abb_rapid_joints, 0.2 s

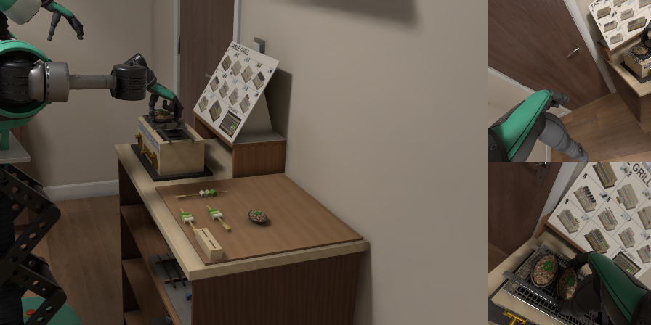R joints 91 9 -90 79 50 -82 84, 573 62 962, 0 1 -100, 99 -17 0, 63, tips 15 9 124, 24 88 125, 6 87 125, -10 43 56, -22 42 51. L joints 78 111 -45 108 104 -78 3, 364 498 1188, 0 0 -100, -100 0 0, 96, tips 15 12 123, 21 -106 124, 4 -106 125, -13 -107 122, -28 -104 102. Torso joints 271. Base. Camera -258 -1741 1525, 51 79 -34, 85 -53 5
T_ROB_R: MoveAbsJ [91.3,8.9,-90.4,79.4,49.5,-82.2,83.9], vmax, fine, tool0;
T_ROB_R: g_MoveTo 63.2;
T_ROB_R: Set_thumb [15.1,9.0,124.1];
T_ROB_R: Set_index [24.1,87.5,125.3];
T_ROB_R: Set_middle [6.4,86.8,125.0];
T_ROB_R: Set_ring [-10.1,43.3,55.6];
T_ROB_R: Set_little [-22.0,41.7,50.7];
T_ROB_L: MoveAbsJ [78.1,110.5,-44.6,108.0,103.9,-78.3,3.2], vmax, fine, tool0;
T_ROB_L: g_MoveTo 96.0;
T_ROB_L: Set_thumb [15.1,12.0,123.1];
T_ROB_L: Set_index [21.1,-105.7,124.2];
T_ROB_L: Set_middle [4.0,-106.2,125.3];
T_ROB_L: Set_ring [-12.5,-106.9,121.5];
T_ROB_L: Set_little [-28.1,-104.4,102.2];
Set_torso [271.5];
Set_base [0.0,0.0,0.0];

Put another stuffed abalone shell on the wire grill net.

T_ROB_R: MoveAbsJ [91.2,8.8,-90.5,79.3,49.5,-82.2,83.9], vmax, fine, tool0;
T_ROB_R: g_MoveTo 65.6;
T_ROB_R: Set_thumb [15.1,7.4,124.1];
T_ROB_R: Set_index [24.2,88.9,125.3];
T_ROB_R: Set_middle [6.4,88.5,125.1];
T_ROB_R: Set_ring [-10.2,43.6,55.4];
T_ROB_R: Set_little [-21.6,41.7,50.7];
Set_base [-0.1,0.0,0.0];
